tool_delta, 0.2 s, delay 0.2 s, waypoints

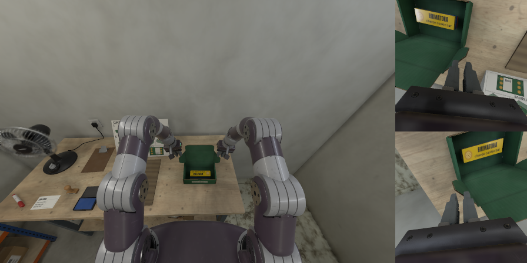R 144 682 510, -20 97 15, -98 -21 3, 14. L -122 682 513, 22 96 15, -98 22 4, 14. Base. Camera 880, 0 69 73, 100 0 0

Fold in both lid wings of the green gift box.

R482485515483505502486 L481515514516505498486 B500500500
